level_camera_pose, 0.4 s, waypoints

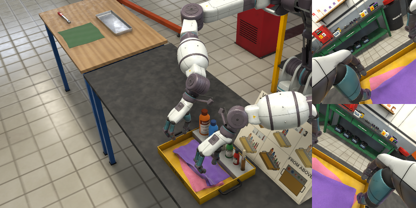R -2 1159 1207, -5 100 -3, -87 -6 -49, 42, tips 21 27 153, 30 89 154, 6 89 155. L 111 1159 1009, -4 100 -2, 88 5 48, 41, tips 21 -27 153, 30 -89 154, 6 -89 154. Base. Camera 1288, -6 63 78, 100 9 0
R500790552495600497413494451042t500500500i500500500m500500500 L528790502496600498588505548041t500500500i500500500m500500500 B500500500

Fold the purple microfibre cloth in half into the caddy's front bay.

R499771555495600497413494451073t500483500i500517500m500517500 L530772501496600498588505548074t500518500i500483500m500483500
